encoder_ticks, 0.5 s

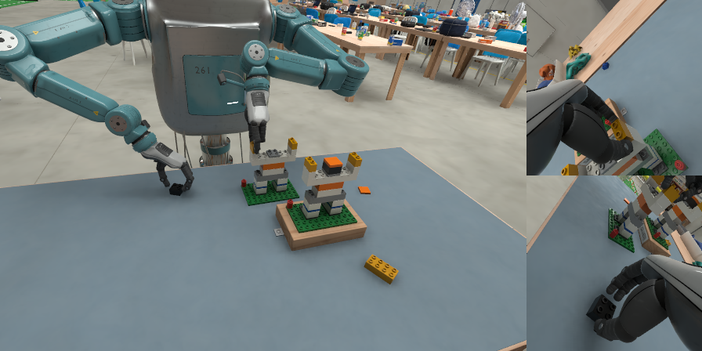R joints 81 59 -114 123 51 -28 14, 358 -159 30, 0 0 -100, 42 91 0, 40, tips 15 19 124, 24 74 125, 6 74 125. L joints 76 27 -81 128 37 -103 90, 416 57 171, 0 0 -100, -100 2 0, 17, tips 15 -24 124, 15 -68 126, 7 -45 62. Torso joints 319. Base. Camera 1036 -114 524, -78 25 -57, 27 96 6
2968,2722,751,3445,2632,1733,2203,40,15,19,124,24,74,125,6,74,125,2912,2352,1122,3510,2468,874,3071,17,15,-24,124,15,-68,126,7,-45,62,319,0,0,2048

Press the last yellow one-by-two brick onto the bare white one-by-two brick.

2945,2712,753,3425,2612,1746,2208,26,15,26,124,24,65,125,6,65,125,2925,2348,1141,3515,2490,858,3068,25,15,-18,124,15,-75,125,7,-43,69,319,0,0,2048
